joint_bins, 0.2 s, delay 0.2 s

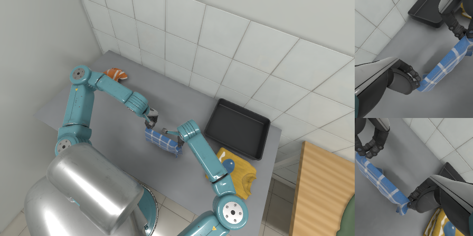R joints 116 10 -87 92 91 -85 56, 481 35 936, -37 -15 -92, 82 42 -39, 0, tips 14 38 125, 22 50 126, 5 50 125. L joints 121 57 -88 131 93 -94 91, 416 203 936, -37 -14 -92, -89 -25 39, 0, tips 16 -44 122, 25 -54 125, 4 -53 124. Torso joints 171. Base. Camera 259 -126 1692, 35 32 -88, 77 -64 7

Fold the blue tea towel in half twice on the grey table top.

127 129 128 130 129 127 129 0 128 128 128 128 128 128 128 128 128 127 128 128 130 129 129 130 0 128 128 128 128 128 128 128 128 128 128 128 128 128
